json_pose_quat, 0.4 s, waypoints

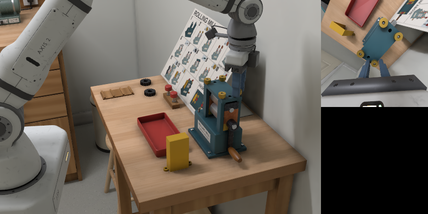R 650 154 1055, 0 0 -100, 52 85 0, 26. Base. Camera 396 -794 1551, 4 87 -49, 100 -6 -3
{"arm": {"position": [0.650, 0.154, 1.055], "rotation": [0.002, 0.271, 0.962, -0.001], "gripper": 0.026}, "base": [0.000, 0.000, 0.000]}

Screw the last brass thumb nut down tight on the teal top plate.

{"arm": {"position": [0.651, 0.154, 1.055], "rotation": [0.001, 0.204, 0.979, -0.001], "gripper": 0.000}}
